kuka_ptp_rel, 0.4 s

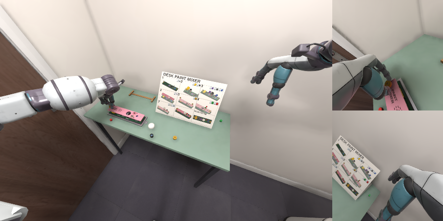R joints 78 67 -35 128 -116 92 -132, 616 -319 369, 0 0 -100, 100 0 0, 119, tips 21 -14 152, 30 130 154, 6 130 155. L joints 88 63 -81 98 44 -94 115, 696 507 66, -2 -1 -100, -21 -98 1, 3, tips 14 -42 152, 32 -75 154, 9 -56 87. Torso joints 483. Base. Head 9 48. Camera 192 12 645, 66 11 -74, 16 -99 0

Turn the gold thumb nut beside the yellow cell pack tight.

R: PTP_REL {A1 0.06, A2 -0.09, A3 -0.04, A4 0.00, A5 -0.04, A6 0.09, A7 0.02}
L: PTP_REL {A1 -0.01, A2 0.01, A3 0.00, A4 -0.05, A5 0.01, A6 0.06, A7 -0.03}
L: GRIP(0.0)
L: SET_thumb({thumb_x -8.5, thumb_y 7.1, thumb_z 2.0})
L: SET_index({index_x 6.3, index_y -6.0, index_z 2.7})
